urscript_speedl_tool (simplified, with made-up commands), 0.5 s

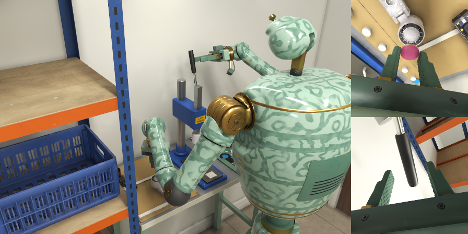R 107 445 1397, -94 7 -35, 32 -28 -91, 55. L -81 828 1129, 3 98 17, -98 -1 20, 30. Base. Camera 930, 0 47 88, 100 0 0

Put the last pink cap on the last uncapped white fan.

right: speedl(in_tool([0.000, 0.000, 0.000, 0.00, 0.00, 0.00]), a=5)
right: rq_move(128)
left: speedl(in_tool([0.013, 0.004, 0.082, 0.00, 0.00, 0.00]), a=5)
left: rq_move(198)
set_base([0.000, 0.000, 0.000])
